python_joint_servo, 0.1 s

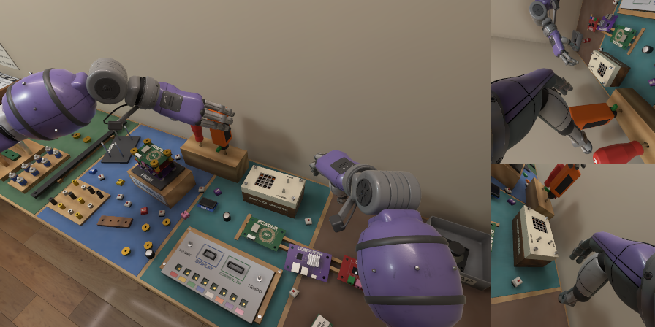R joints 57 34 -29 93 56 -56 -33, 604 -155 116, 35 1 -94, 58 79 22, 68, tips 15 5 124, 24 88 126, 6 88 126, -10 40 66. L joints 82 54 -57 103 80 -46 -65, 591 152 223, 70 -1 -72, 1 100 0, 96, tips 15 13 123, 21 -106 124, 4 -106 125, -13 -106 122. Torso joints 456. Base. Camera 182 -197 630, 58 36 -74, 45 -89 -7
right.servo_j([0.996, 0.596, -0.503, 1.622, 0.975, -0.984, -0.568])
right.gripper.move(0.068)
right.move_thumb(0.015, 0.005, 0.124)
right.move_index(0.024, 0.088, 0.126)
right.move_middle(0.006, 0.088, 0.126)
right.move_ring(-0.010, 0.040, 0.066)
left.servo_j([1.436, 0.942, -0.999, 1.802, 1.402, -0.799, -1.142])
left.gripper.move(0.096)
left.move_thumb(0.015, 0.013, 0.123)
left.move_index(0.021, -0.106, 0.124)
left.move_middle(0.004, -0.106, 0.125)
left.move_ring(-0.013, -0.106, 0.122)
torso.move(0.456)
base.move(0.000, 0.000, 0.000)

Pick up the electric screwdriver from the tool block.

right.servo_j([0.997, 0.596, -0.504, 1.620, 0.975, -0.983, -0.569])
right.gripper.move(0.069)
right.move_thumb(0.015, 0.004, 0.124)
right.move_middle(0.006, 0.089, 0.126)
left.servo_j([1.430, 0.913, -1.003, 1.748, 1.416, -0.790, -1.190])
left.gripper.move(0.094)
left.move_thumb(0.015, 0.007, 0.124)
left.move_index(0.021, -0.096, 0.125)
left.move_middle(0.004, -0.100, 0.125)
left.move_ring(-0.013, -0.101, 0.122)
